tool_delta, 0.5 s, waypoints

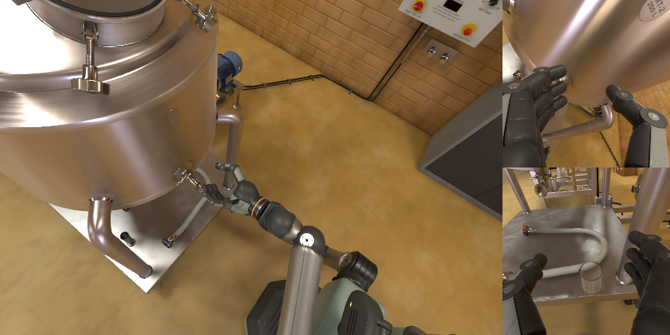R 81 1271 555, -76 23 61, 62 -2 78, 103, tips 0 -61 145, 23 59 146, 0 59 146, -23 59 146. L -9 682 352, -74 26 62, 32 -68 66, 50, tips 0 35 145, 23 -33 147, 0 -33 147, -23 -33 147. Camera 1527, 12 86 50, 99 -14 0

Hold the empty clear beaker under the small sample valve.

R379498528500500500499t500501499i500500500m500500500r500500500 L415416532500500500499t500500500i500499499m500499499r500499499
